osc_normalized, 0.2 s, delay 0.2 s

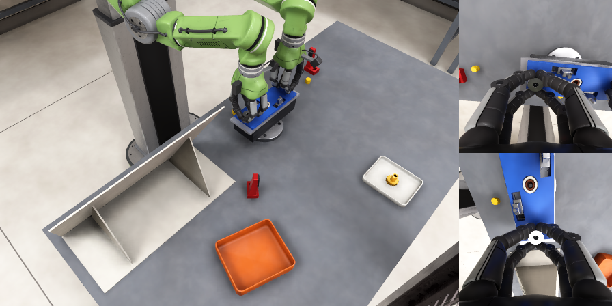R 512 -92 121, 0 0 -100, 100 -8 0, 0, tips 19 -7 147, 18 9 147, -18 7 147, -18 -8 147. L 513 68 121, 0 0 -100, 7 -100 0, 0, tips 18 8 147, 18 -8 147, -18 -8 147, -18 8 147. Base. Camera 948 -607 828, -42 43 -80, 71 70 1

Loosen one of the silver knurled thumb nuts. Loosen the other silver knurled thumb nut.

[0.000, -0.001, -0.002, 0.002, 0.000, 0.636, 1.00, 0.001, 0.058, -0.032, 0.000, -0.085, -0.050, 0.000, -0.079, -0.049, 0.000, 0.083, -0.045, 0.005, -0.003, -0.004, 0.000, 0.002, 0.634, 1.00, 0.000, -0.044, -0.026, 0.000, 0.063, -0.037, 0.000, 0.061, -0.042, 0.000, -0.065, -0.041, 0.000, 0.000, 0.000]
